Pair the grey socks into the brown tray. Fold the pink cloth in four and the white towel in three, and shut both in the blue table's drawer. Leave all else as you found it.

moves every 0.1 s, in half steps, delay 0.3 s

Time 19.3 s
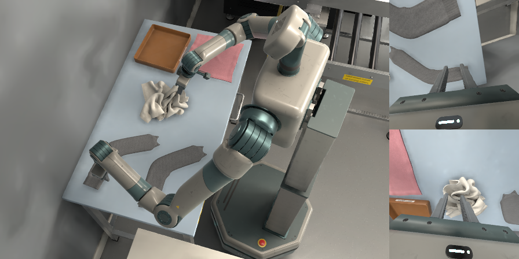C562 R464916526478596514455502411038e543856574 L388916418489599506455501411038e461868362

Re450404535
hold
hold
hold
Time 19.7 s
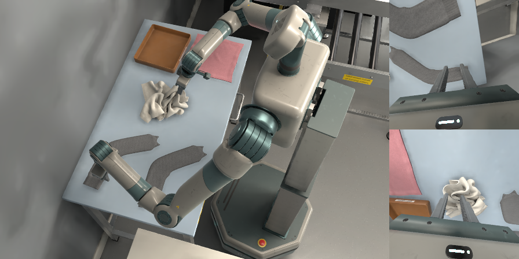C562 R464916526477596514455502411038e537845579 L388916418489599506455501411038e461867362

hold
hold
hold
hold
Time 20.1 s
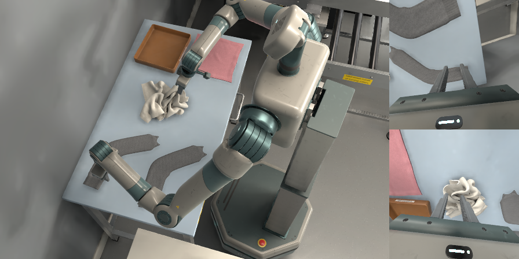C562 R464916527478597513455502411038e533837582 L388916418489599506455501411038e461867362

R502496499e493498503 L502496499e494506505
Re493502503 Le491512504
Re492508506 Le488520503
Re492516508 Le486526502
Re492522508 Le482532504
Re492526508 L503496501e480536504
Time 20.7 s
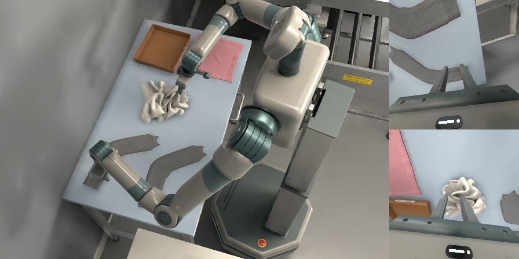C562 R464916527478597513455502411038e532837583 L388916418489599506455501411038e460869362

Re491528509 Le480538504
Re491526509 Le478538505
Re491526509 Le479538507
Re490526507 Le479536507
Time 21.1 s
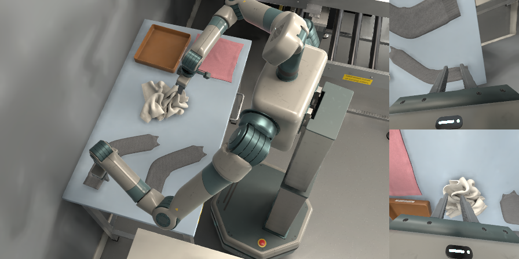C562 R464916527478597513455502411038e532840584 L388916418489599506455501411038e458874362

R503500501e492524506 L503498501e481532506
Re494520505 Le485526507
Re495514502 Le487520506
L502498499
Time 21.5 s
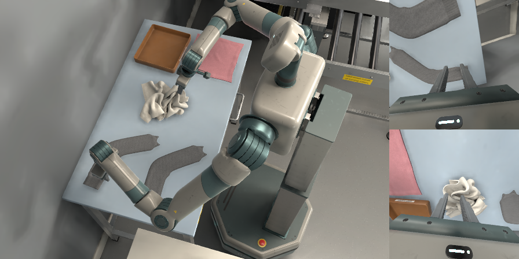C562 R464916526478597513455502411038e530845585 L388916418489599506455501411038e455880362

hold
hold
hold
R489500476497510499500 L491506500499500498500e487488499
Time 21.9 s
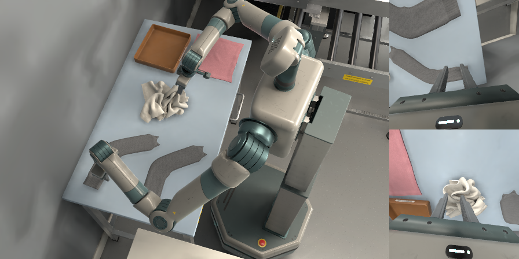C562 R464916527478597513455502411038e530846586 L388916418489599506455501411038e454883362

R474502452495520498500 L478512499e476474495
R453502418491534495500 L462520497498498495500e465460496
R438502396490542491500 L448524497498498495500e458454504
R431502380487548490500 L443528495497496493500e458458519
R429502374487552490500 L438530495495496494500
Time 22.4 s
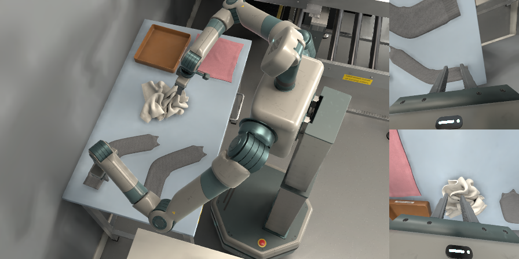C562 R462916523479597513450501413038e524848582 L386917418490599506455501411038e452880361

R428502372488552492500 L439530496
R428504372488554492500 L440528498496498495500
R428508372486554493500 L442528497496498495500
R430518373486554493500e431526369 L444530497495498494500
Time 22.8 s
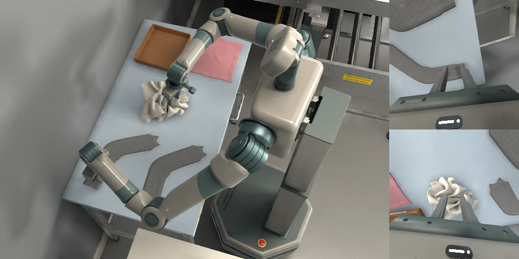C562 R451917505488599511430499429038e508853565 L377922417495600504457501410038e446874365

R435540384486554493500e444530374 L451530498496498495500
R443564396486554493500e460536382 L460526498497498497500
R454574417489548494500 L474522501497498499500
R466570439489538496500 L484516498497498499500
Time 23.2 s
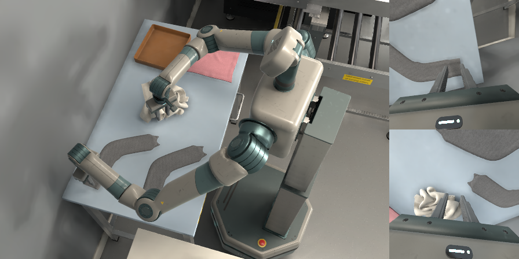C562 R441918488494600507414499449038e499857549 L369926417498600502458501409038e442871370

R479548463493524499500 L492508501
hold
hold
hold
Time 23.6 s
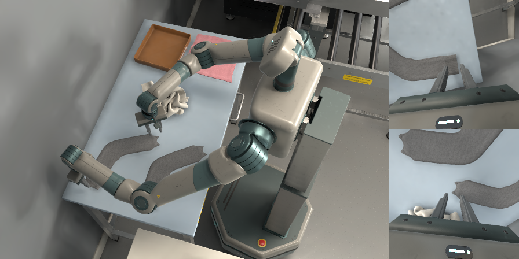C562 R432929473501600501403501475038e494863531 L363931416500600500459500409038e439868377

hold
hold
R504516500 L499516498
R504534500500502500500 L498534495
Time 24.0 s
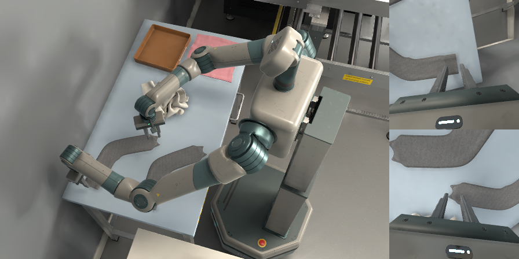C562 R431931471500600500402500478038e494864530 L362931417500600500459500409038e438868377

R504546500 L496546495
R503546501 L498546496
R503542501 L499542498
R505538502 L502536499
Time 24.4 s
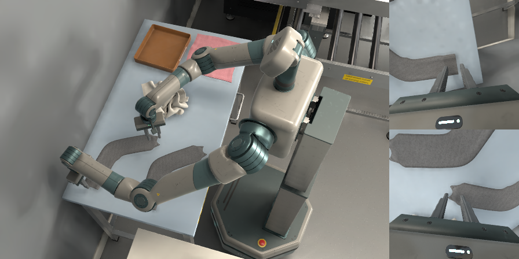C562 R431935471500600500402500479038e495866529 L362935416500600500459500409038e439868378

R505526502 L504524500
R503514501 L504512500
hold
hold
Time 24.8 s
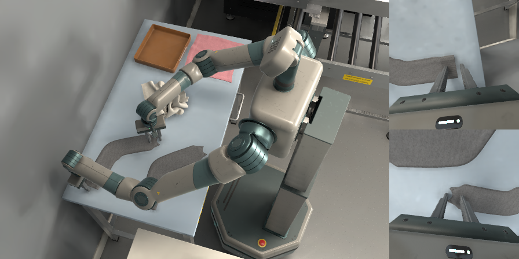C562 R432941471501600500402500479038e496868528 L361941416500600500459500409038e439869380

hold
R503508501502500499490 L504506500500500500462
R503506501502500499490
R503506503501500497490
R505506502499500498490
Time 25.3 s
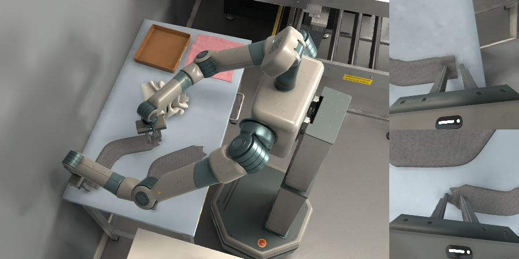C562 R431941471499600500402499479038e496868527 L361941416500600500459500409038e439869380

R505506502499500498490 L503506497497500499500
R505508502499500498491
R506508504501500497492
hold
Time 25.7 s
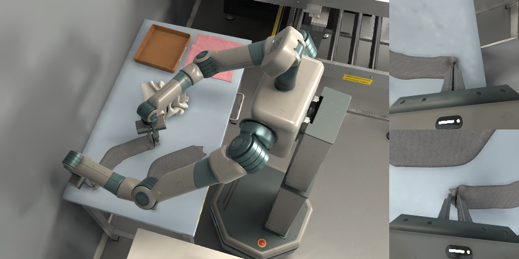C562 R431941471499600500402499479016e496868527 L361941416500600501459501409003e439870380

R506508504501502497495
hold
hold
hold
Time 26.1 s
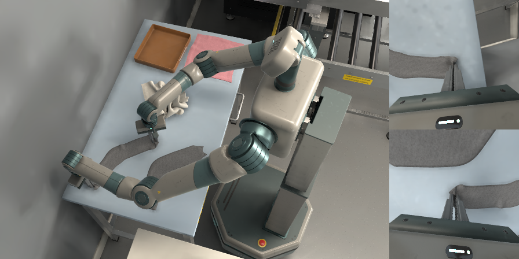C562 R431941471499600500402499479002e496868527 L361941416500600501459501409003e439869381

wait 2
R513480505501498497500e496488511 L514478496498498501500
R520450506e495480522 L523450497
R527416507500496500500e491470535 L533416496498496501500
R534390507500496500500e491462539 L546390499500496500500
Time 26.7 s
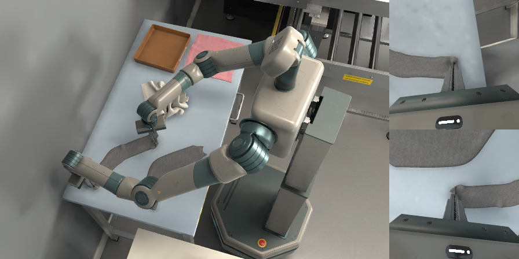C562 R431941471499600500402499480002e496868527 L361941416500600501459501409003e439869380

R545386508500494500500e495462542 L563384498500494500500
R557396514499494498500e500468544 L580392497501492497500e511494440
R571416517499492498500e509480549 L601414495499492498500e514488419
R582438522501492497500e513478560 L618434495501490497500e516476399
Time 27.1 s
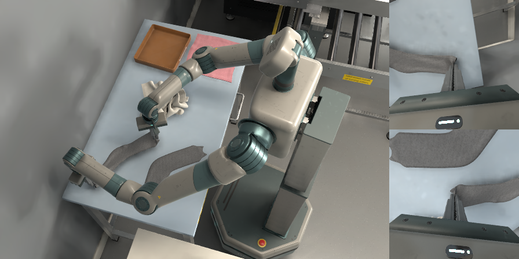C562 R435930472499600500402499478002e495864534 L366930416499600500461499408003e441870372

R593458522501490497500e518474564 L635454494501490497500e518464389
R599472521501490497500e521480563 L644470493501490497500e519452386
R603492509501490497500e526498548 L641490483500490496500e524456393
R601510495499492498500 L635510473500490496500e534472404
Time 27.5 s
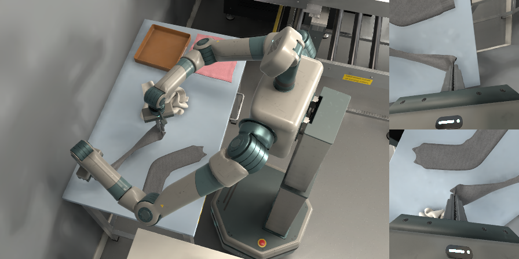C562 R445917474499600500403499474002e497860543 L380917415498600500465499406003e444868358

R592532476499492498500 L618532460502492495500
R583550461 L601550451500492496500
R576564449499494498500 L585562445501494497500
R571570442 L577568442501494497500
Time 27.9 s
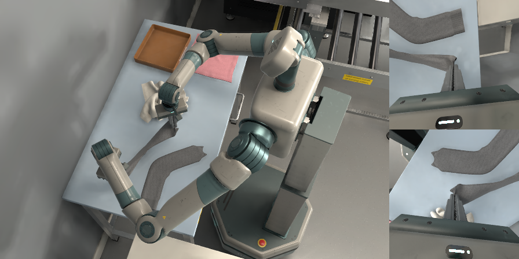C562 R460916476499600500405499469002e501861549 L400916413498600499470499405003e449863342

R570572440500494500500 L572570441500494500500
R571572442 L570570440500494500500
R564564447500496500500e516546462 L563564445
R559558452e515540465 L557556451
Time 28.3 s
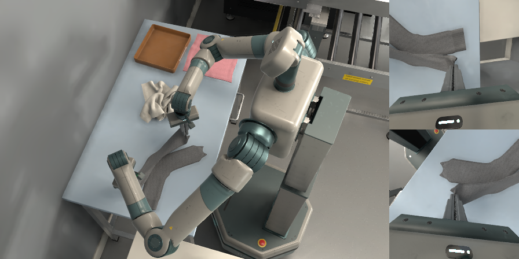C562 R470924469500600500406500467002e504868546 L412924405500600500472500404003e456863333

R550548456 L550548456
R543542463 L543540463
R530528474 L530526474
L520514487
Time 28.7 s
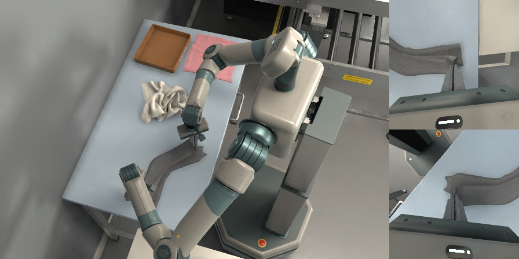C562 R480935460500600500406500465002e507877539 L422935396500600500475500403003e465862321

hold
R504500500500498500500
hold
hold
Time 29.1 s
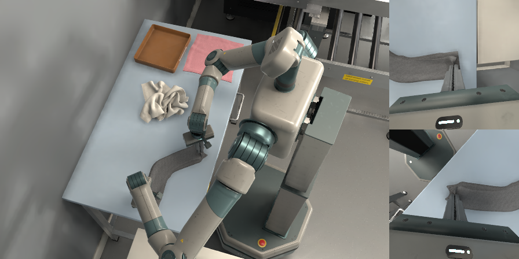C562 R485940456500600500406500465002e509880537 L427940392500600500475500403003e468861318

hold
R504498500500500500527 L503498501500500500528
hold
hold
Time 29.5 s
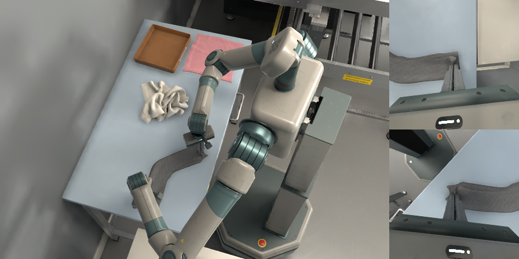C562 R485940456500600500407500464002e509880537 L427940392500600500475500403003e468861318

hold
L502496499
R497482499 L501480497
R491458495500496500500 L499456492
R468438488500490500500 L498430486
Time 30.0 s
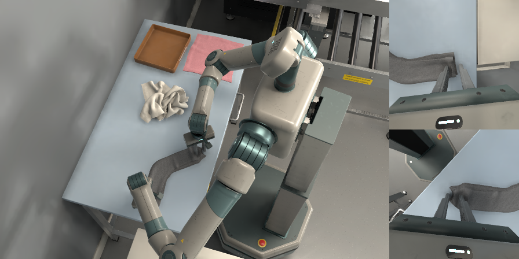C562 R485940456500600500407500464029e509880537 L427940392500600500475500403030e468861318

R442432478500482500500 L497414477
R414446468500474500500e434440459 L496416476
R391466457500466500500 L496428476
R378486453500462500500 L496442476
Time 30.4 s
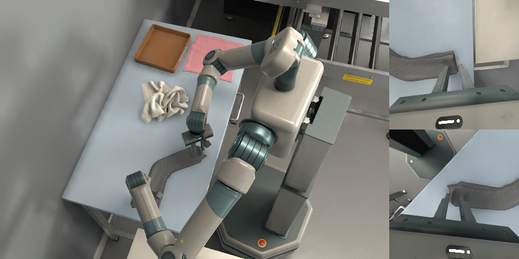C562 R481933454500600500408500461029e505876535 L427932390500600500475500403031e467856316

R373496451501462502500 L497450477
R372500450499462503500 L497454477
R372502450499462503500 L497454479
R385502457499466503500 L498460481
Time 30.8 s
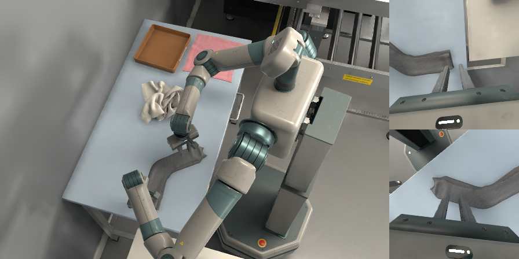C562 R466929448501600501415501447029e497869529 L425923386500600500475500403031e467850313

R403502464499470503500 L497464484
R432500476499480503500 L500476489
hold
hold
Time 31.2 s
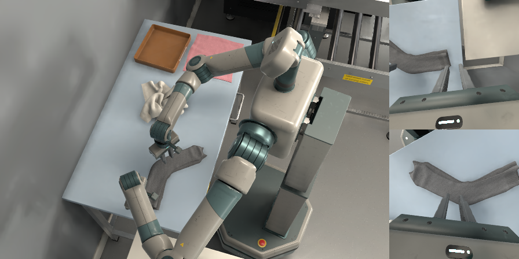C562 R445930440501600501429501430029e488861513 L424916383500600500475500403031e467843309

R498498501499498503500
hold
hold
R511516486500498500529e501502487
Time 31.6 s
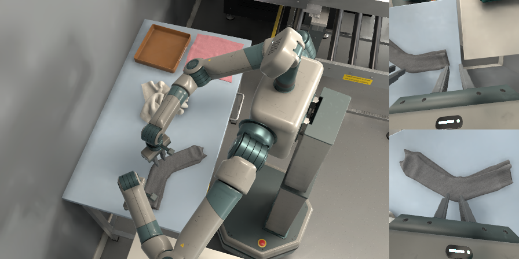C562 R440930438501600500432501427029e486859510 L424915382500600500475500403031e467841309

R519532474
R523546468500498500500
R519548474
R512546484
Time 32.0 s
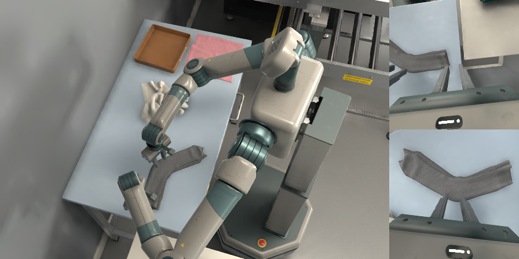C562 R441931438500600500433500426053e487859510 L424915382500600500475500403031e467841309

R508542492
R505530498
hold
hold
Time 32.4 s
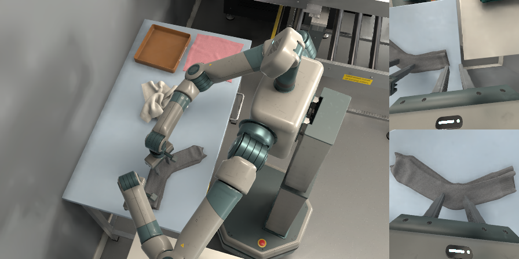C562 R443939433500600500433500426058e488863505 L424915382500600500475500403031e467841309

hold
R503506501500500500490
R503506501500500500490
R503506503500500500490
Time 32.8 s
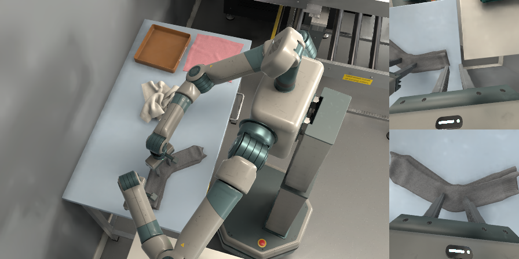C562 R443941433500600500433500426058e489864505 L424915382500600500475500403031e467841309

R503506503500500500490
R503506503500500500490
R503506503500500500490
R503506503500500500490
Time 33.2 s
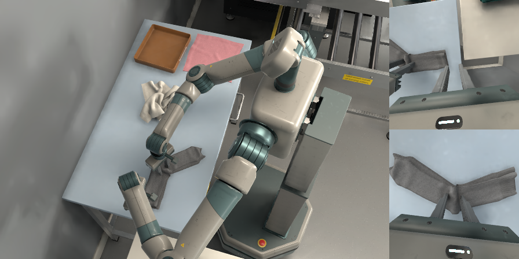C562 R443941433500600500433500426039e489864505 L424915382500600500475500403031e467841309

R503506503500500500490
R503506503500500500490
R503506503500500500490
R503506503500500500490
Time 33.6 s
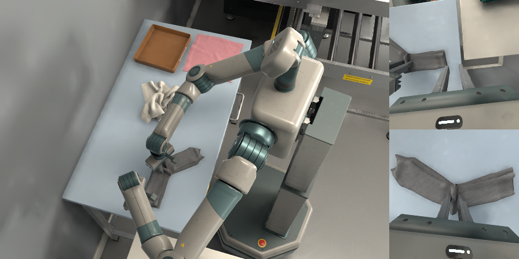C562 R443941433500600500433500426019e489864505 L424915382500600500475500403031e467841309

R503506503500500500495
R503506503500500500495
hold
hold
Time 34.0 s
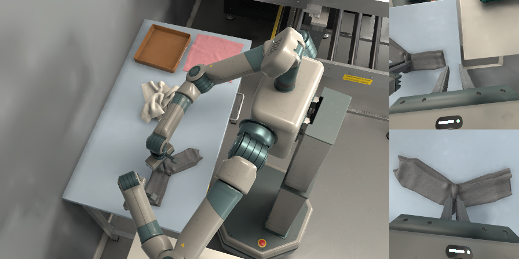C562 R443941433500600500433500426006e489864505 L424915382500600500475500403031e467841309

hold
R503480507
R503450512
R502406519e479456527
R500372524e472438535
R500350529e469426538
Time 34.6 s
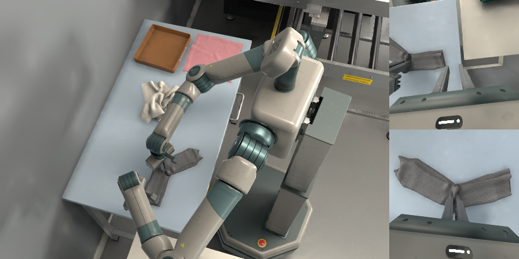C562 R443940434500600500433500426006e489864505 L424915382500600500475500403031e467841309

R499344538500498500500e470424542
R497342552502496499500e474420549
R495342568502494499500e473400562
R492346589503492501500e478384578
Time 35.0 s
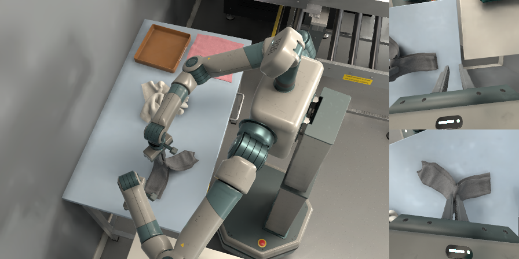C562 R443922437499600500433499426006e485857511 L424915382500600500475500403031e467841309

R491350607503490501500e486376592 L504496505
R490358625503488501500e498370604 L511494524
R489370638503488501500e512382611 L517494547502500499500
R485390653503486501500e524398612 L524494573504500498500
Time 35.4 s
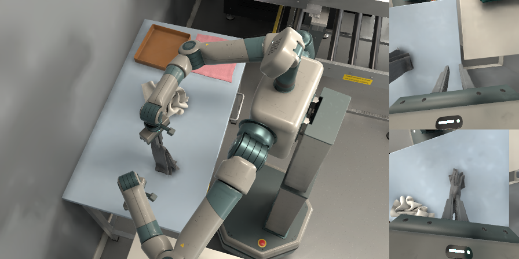C562 R441898447499600501435500424006e482843520 L424915382500600500475500403031e467841309

R484410665503486501500e538426614 L529494590505498498500
R482438675504486500500 L534492601505500498500
R483462683505486502500 L536490605506500499500
R483484687503488503500 L537490606508500499500
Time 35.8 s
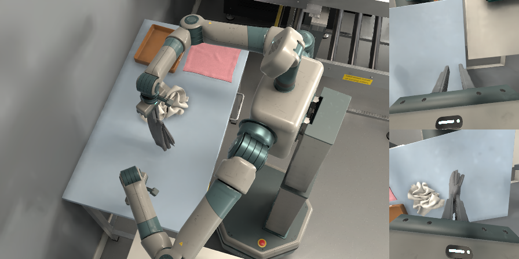C562 R439878471497600502442500419006e484822542 L427914391501600502475502403031e465848314

R484496689503488503500 L537490606508500499500
R484502689503488503500 L535490607507500497500e462556583
R484506689505488502500 L535490607507500497500e457540580
R481508688505488502500 L535492607e455534581
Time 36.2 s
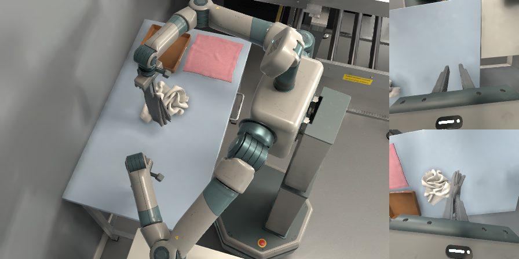C562 R435873499496600504447501415006e494819560 L432913407502600505475506403031e460859324

R482508690503488503500 L537492606506500499500e453522582
R482508690503486503500 L537490608508500499500e454518584
R484508689503486503500 L537490606508500499500e457518585
R484506689503486503500 L537490608508500499500e455508586
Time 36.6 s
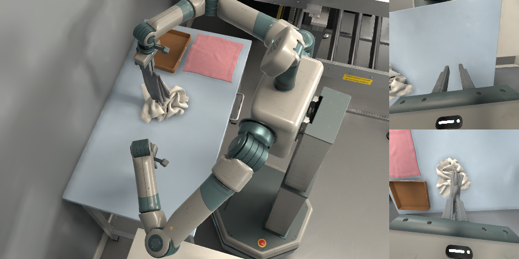C562 R432874524495600505452502412006e502818570 L436912421503600508475509403031e455863333

R483508687506488504500 L537490606507500497500e458508589
R484512680504488505500 L534490605507500497500
R487518668504490505500 L535490603507500497500
R494532639503492503500 L530492592e474512584
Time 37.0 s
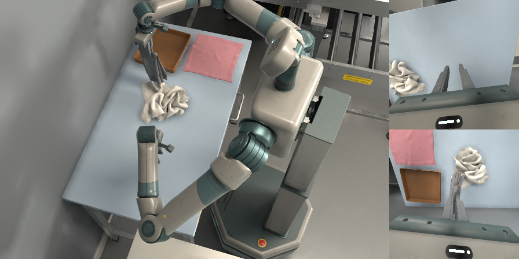C562 R429876553494600505458502409006e511818580 L441911437503599512476512404031e448866346

R502548608 L528492577506500499500e473496567
R511564578 L518494551e478488543
R515574559503498501500
R518578549
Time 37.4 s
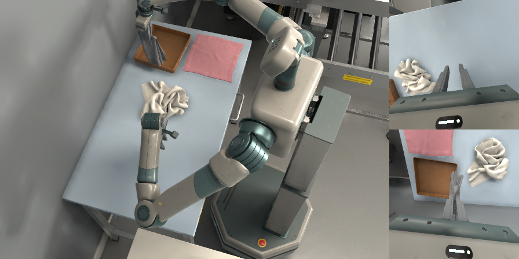C562 R427880580492599506463503407006e517819584 L446910454505599515476516404031e442868363

R522582549
R524584555
R530588561503500501500
R531588565
